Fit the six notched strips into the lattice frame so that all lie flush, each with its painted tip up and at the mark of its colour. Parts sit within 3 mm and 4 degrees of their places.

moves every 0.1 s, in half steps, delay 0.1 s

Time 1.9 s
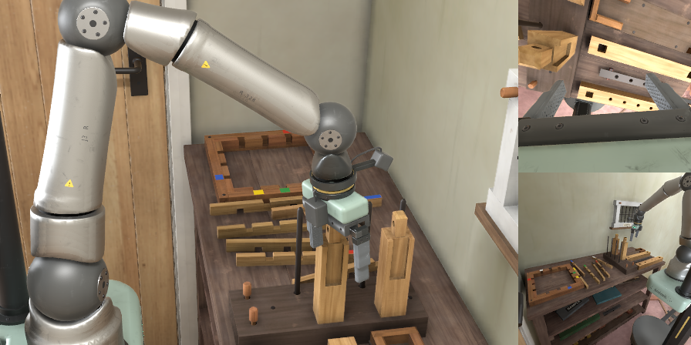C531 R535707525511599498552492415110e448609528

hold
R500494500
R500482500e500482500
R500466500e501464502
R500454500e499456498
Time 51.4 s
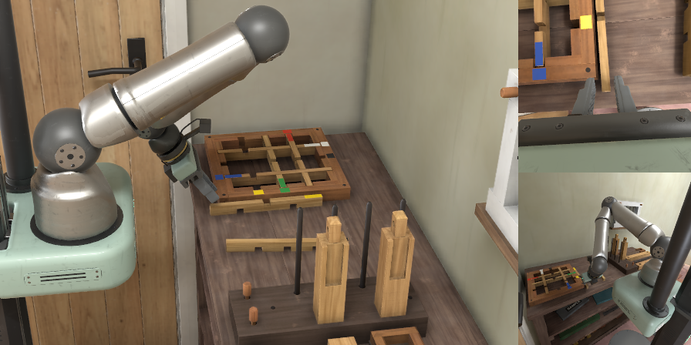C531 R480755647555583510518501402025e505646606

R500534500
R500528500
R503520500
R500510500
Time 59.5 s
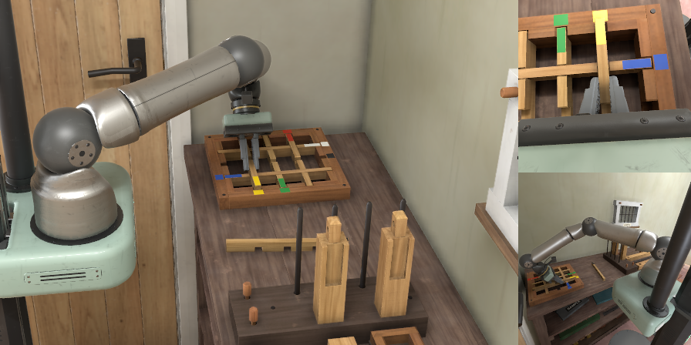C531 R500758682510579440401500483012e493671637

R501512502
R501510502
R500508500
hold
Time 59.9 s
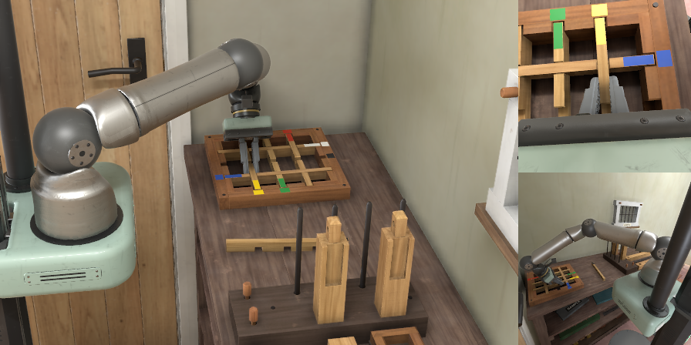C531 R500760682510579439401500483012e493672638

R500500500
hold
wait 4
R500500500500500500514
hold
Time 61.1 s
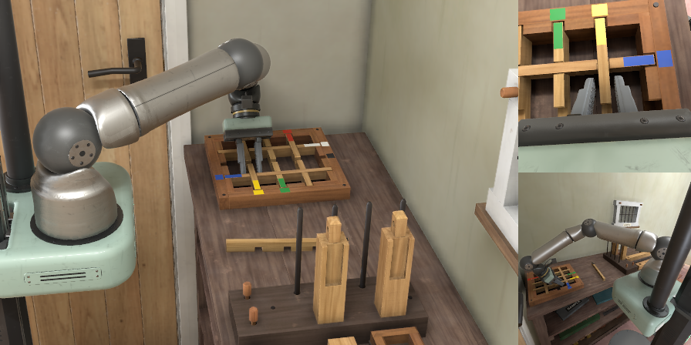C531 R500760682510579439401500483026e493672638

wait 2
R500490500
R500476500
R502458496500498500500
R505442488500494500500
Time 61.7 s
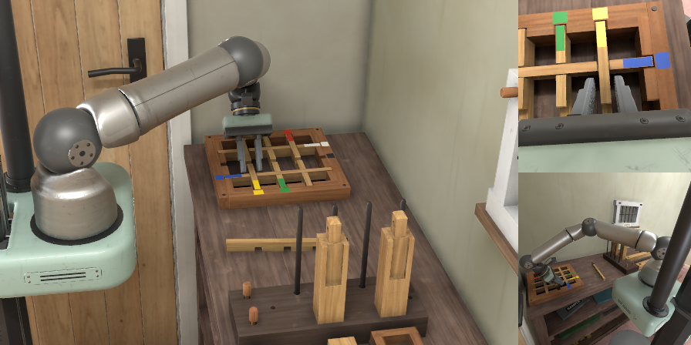C531 R500756682510579439401500483026e493668637

R514448467500482500500
R526470441500466500500e527444445
R538488415500450500500e536444425
R544496397500440500500e536436409
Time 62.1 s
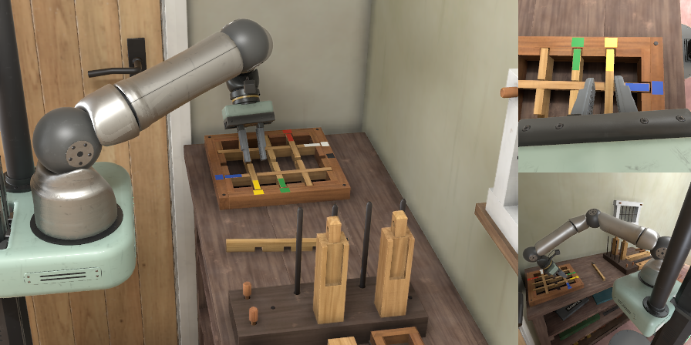C531 R504748672522579443407500464026e499655625

R547500389500434500500e530432399
R549500388500432500500e520432394
R546500387500434500500e513436389
R543500390498434501500e504438384
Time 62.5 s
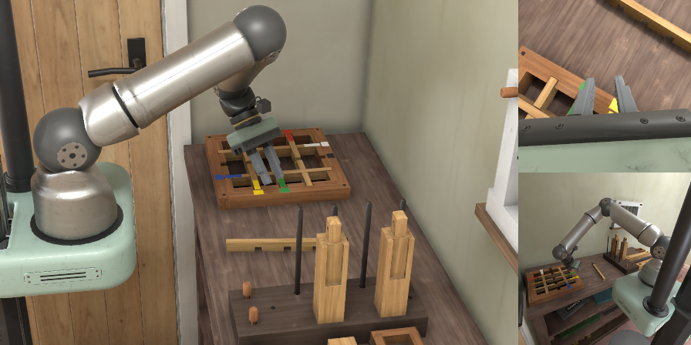C531 R515747648548579462437501423026e504640601

R543502390498432501500e494442379
R543502393500432500500e488448371
R535508405500442500500e487466383
R526518426500454500500
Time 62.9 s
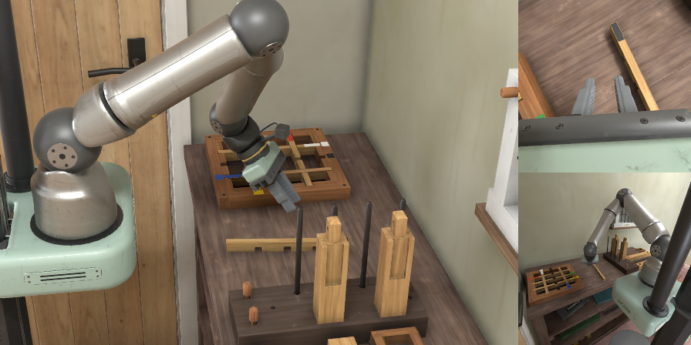C531 R525748623560579489483500402026e502629574

R518522453500468500500
R509518477500484500500
R502510493
R502504499
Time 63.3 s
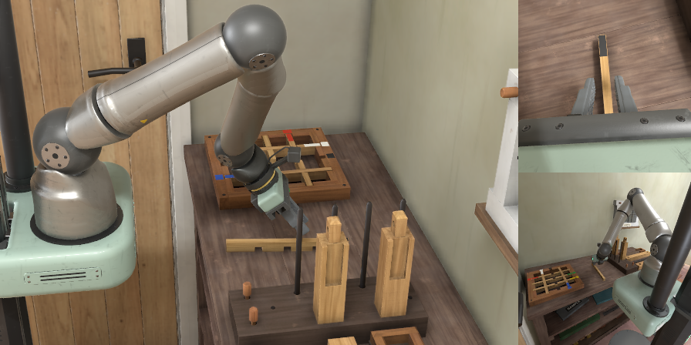C531 R527752614561579502503500400026e502630565

R502502499500500500500
R500500500
hold
R501508502
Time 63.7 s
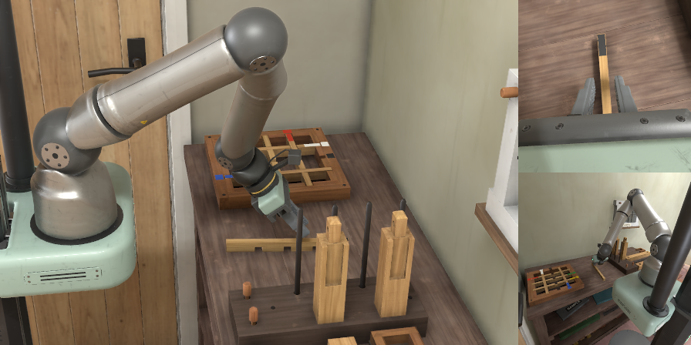C531 R527752614561579502503500400026e502630565

R503520500502498499500
R503530500
R500538500500500500500
R500534500
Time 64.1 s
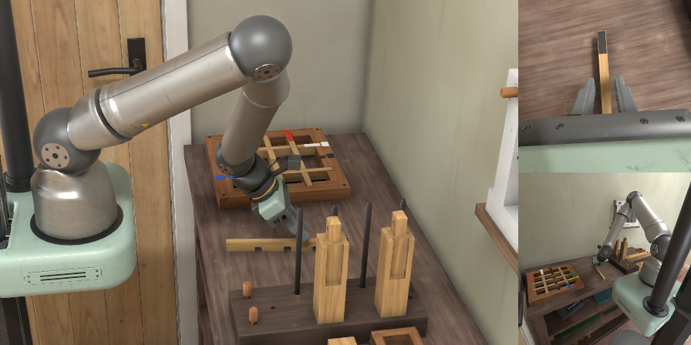C531 R528757614561579503504501400026e506637565

R500524500
R500514500
hold
hold
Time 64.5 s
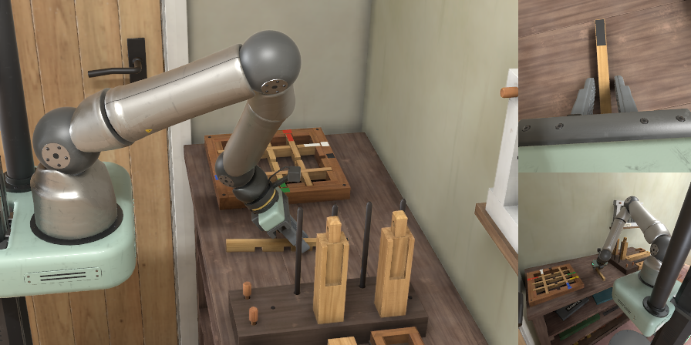C531 R528762614561579502504500400026e507640566

R500500500500500500474
hold
hold
hold
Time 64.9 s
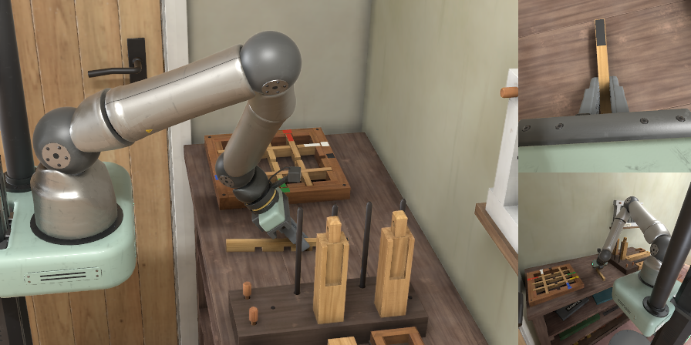C531 R528762614561579502504500400012e507640566

R500496500
R500482500
R500466500e482468491
R500452500
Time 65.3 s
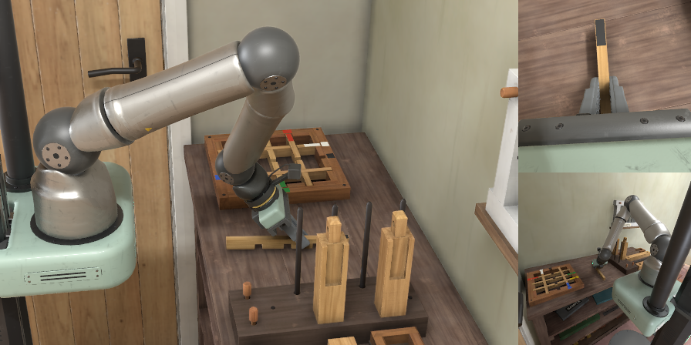C531 R528758614561579502504500400012e505636565

R497446500
R497456500
R500472500
hold
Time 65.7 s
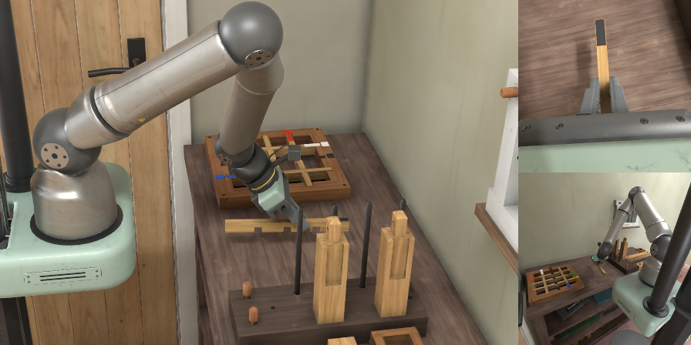C531 R528749614561579502504500400012e499626564

R500498500
hold
hold
R500498516
R499498535500498500500
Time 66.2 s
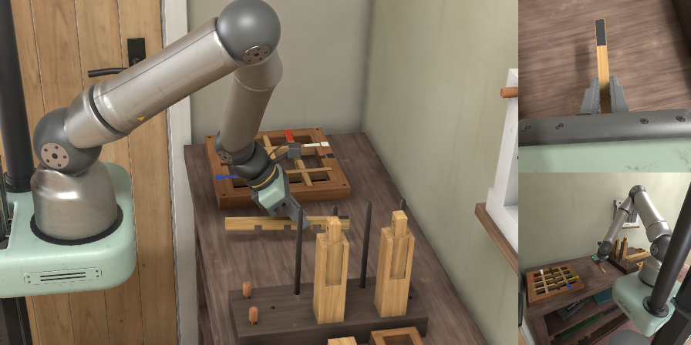C531 R528748615561579503504500400012e499626565

R494500568500496500500e513514546
R494500595500496500500e517522567
R492502614500496500500e516524581
R491500623500494500500e510526586
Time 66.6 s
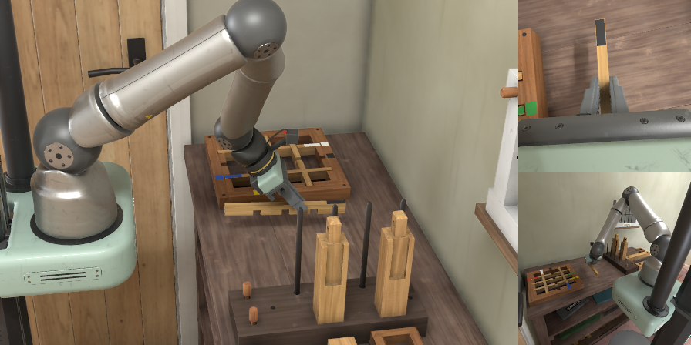C531 R527748635561579504507500400012e502630579

R490500624500494500500e506528587
R490500627500494500500e502530585
R490500627500492500500e497532584
R491500626500492500500e493534582
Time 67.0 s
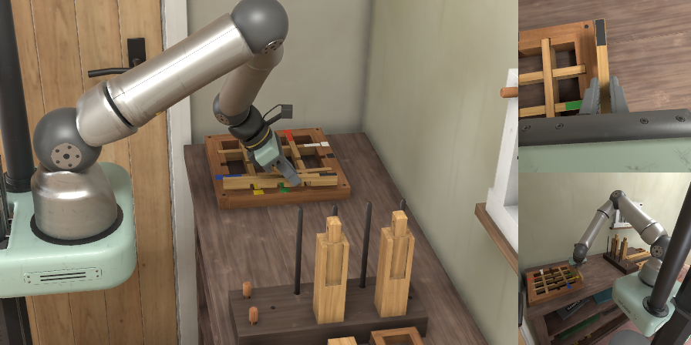C531 R524749663561579507512500401012e503637599

R491500623502494499500e491536579
R490502618502494499500e488540576
R492508601e489540567
R494516576500496500500e490536553
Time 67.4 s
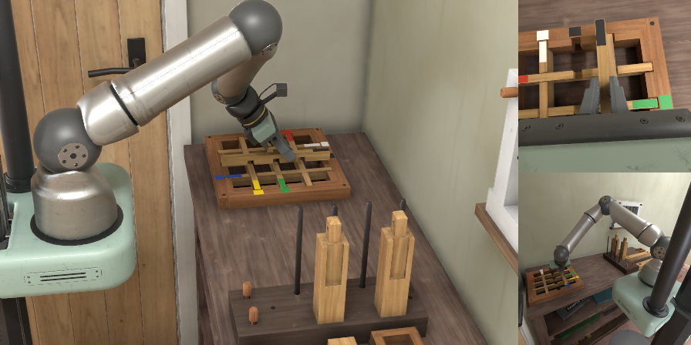C531 R522750689561579509515500401012e500645615

R498516544e495526531
R500512518
R500506506
hold
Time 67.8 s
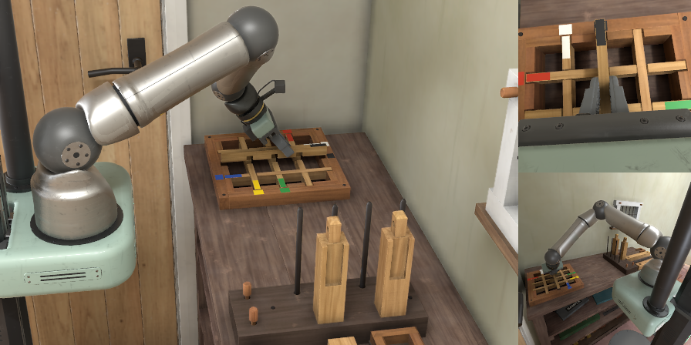C531 R522752695561579510517500401012e499650620

hold
hold
R500502497
R500504497
R499508498
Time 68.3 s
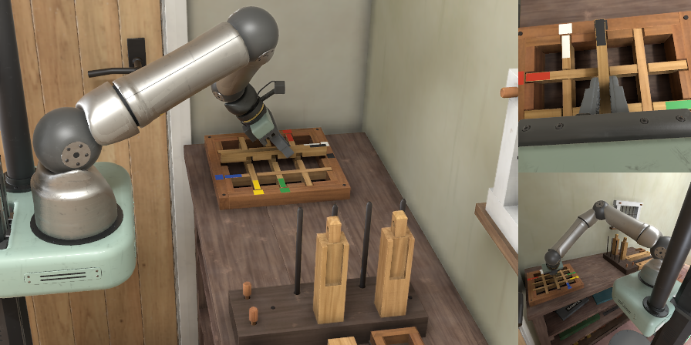C531 R522753695561579510517500401012e500650620

R500510500
R500510500
R500512500
R500512500
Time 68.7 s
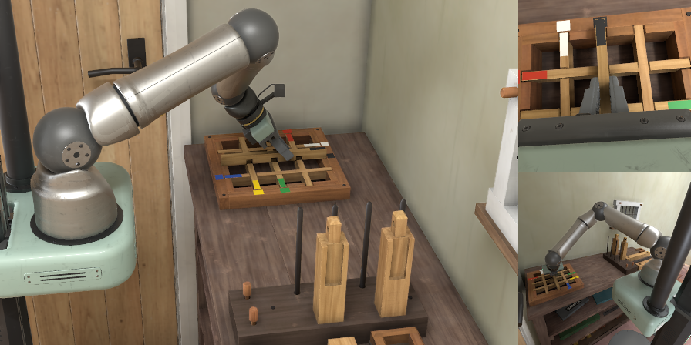C531 R522755695561579510517500401012e500651621

R500512500
R500510500
R500510500
R500510500
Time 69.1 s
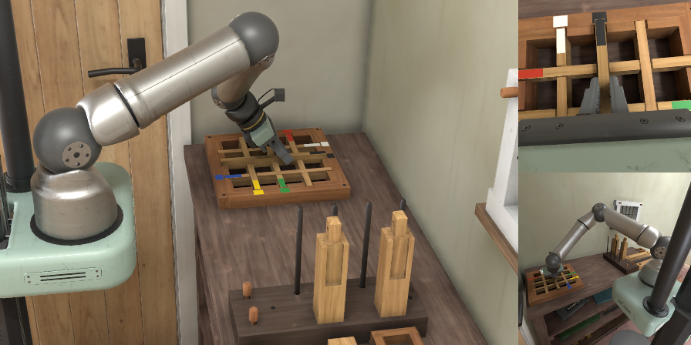C531 R522757695561579510517500401012e500653622

R499512498
R500512500
R500510500
R500506500
